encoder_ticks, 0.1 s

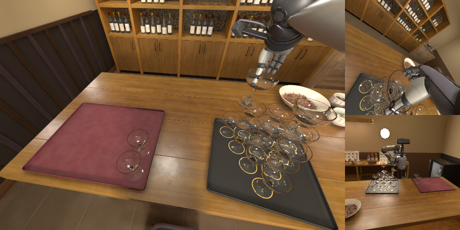R joints 152 37 53 86 -80 -89 71, 522 -204 1295, 0 1 -100, 80 -60 -1, 81, tips 9 -9 103, 18 88 103, 3 90 103, -12 86 101. Torso joints 827. Base. Camera 131 8 1500, 68 9 -72, 13 -99 0
3775,2470,2646,3029,1135,1037,2859,81,9,-9,103,18,88,103,3,90,103,-12,86,101,827,0,0,2048

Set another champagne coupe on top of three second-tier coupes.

3765,2460,2600,2910,1109,986,2862,70,8,3,106,17,85,104,3,85,104,-11,83,102,826,0,0,2048
